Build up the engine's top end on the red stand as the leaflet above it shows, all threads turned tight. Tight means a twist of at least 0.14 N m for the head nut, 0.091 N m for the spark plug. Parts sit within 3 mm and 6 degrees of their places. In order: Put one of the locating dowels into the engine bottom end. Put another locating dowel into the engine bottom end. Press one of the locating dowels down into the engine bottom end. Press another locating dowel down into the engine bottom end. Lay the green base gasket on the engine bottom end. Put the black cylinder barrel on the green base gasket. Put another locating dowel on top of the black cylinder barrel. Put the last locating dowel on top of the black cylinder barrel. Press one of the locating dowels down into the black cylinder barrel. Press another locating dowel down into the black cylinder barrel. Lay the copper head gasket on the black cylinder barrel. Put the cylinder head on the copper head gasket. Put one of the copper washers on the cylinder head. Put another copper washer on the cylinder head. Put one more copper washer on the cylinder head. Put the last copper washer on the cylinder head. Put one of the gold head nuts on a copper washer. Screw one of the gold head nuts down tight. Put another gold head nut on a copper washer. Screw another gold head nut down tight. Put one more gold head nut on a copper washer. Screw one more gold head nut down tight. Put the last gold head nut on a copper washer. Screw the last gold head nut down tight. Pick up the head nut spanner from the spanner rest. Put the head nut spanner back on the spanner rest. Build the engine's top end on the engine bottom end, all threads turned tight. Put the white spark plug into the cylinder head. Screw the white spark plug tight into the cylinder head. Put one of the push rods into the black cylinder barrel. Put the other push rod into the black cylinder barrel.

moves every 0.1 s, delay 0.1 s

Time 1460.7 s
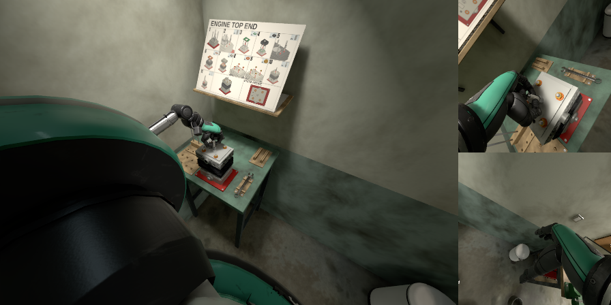C545 R644536224501600500568499573096t515488623i521606624m504606625r487607622l472604602e603553158 L482619379499600499408499461001t518465606i519444607m507455563r490458556l478459551e411576304 E543545

L501500500500555499500
L500500500500555500500
L500499500500552500500
L500499501500543500500
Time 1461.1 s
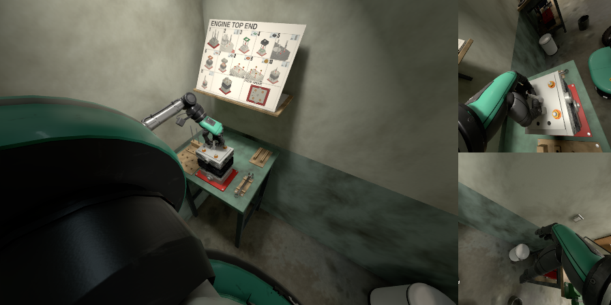C545 R644536224501600500568499573096t515488623i521606624m504606625r487607622l472604602e603553158 L482619379500600500407500536001t518465606i519444607m507455563r490458556l478458551e421570319 E543545

L500499501500532500500
L499499501500518501500
Lt500497499i501505498r499499500
Lt500499500i500502499r500499500
